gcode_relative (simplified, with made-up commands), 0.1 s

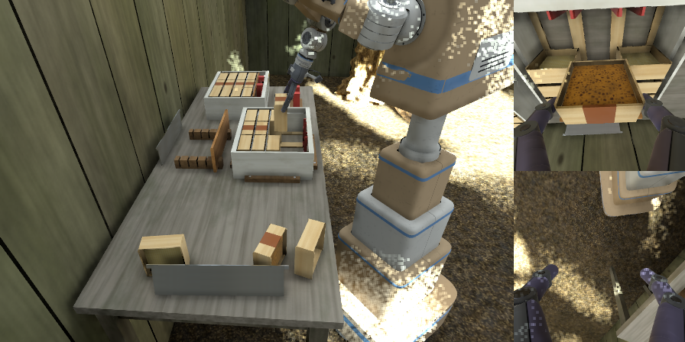R 339 -314 236, 0 0 -100, 16 99 0, 111, tips 0 -64 146, 0 64 146. L 400 273 224, 24 32 -92, -79 61 1, 103, tips 0 60 147, 0 -59 147. Base. Camera -513 956 728, 70 -42 -58, -54 -84 -4

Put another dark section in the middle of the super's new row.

T1 G91 G1 X0.0 Y0.0 Z0.0 A0.0 B0.0 C0.0 S111.1
T2 G91 G1 X0.0 Y0.0 Z-9.4 A0.0 B0.0 C0.0 S87.5
